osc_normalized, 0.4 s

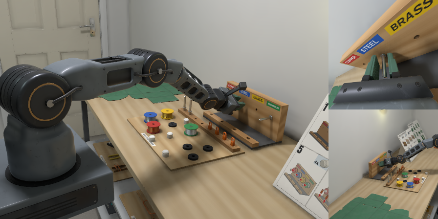R 838 136 896, 95 2 -31, -15 -85 -50, 24. Base. Camera -59 -633 1314, 53 76 -37, 82 -57 2

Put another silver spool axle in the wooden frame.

[-0.181, 0.040, 0.002, -0.089, 0.077, -0.050, 0.49, 0.000, 0.000, 0.000]
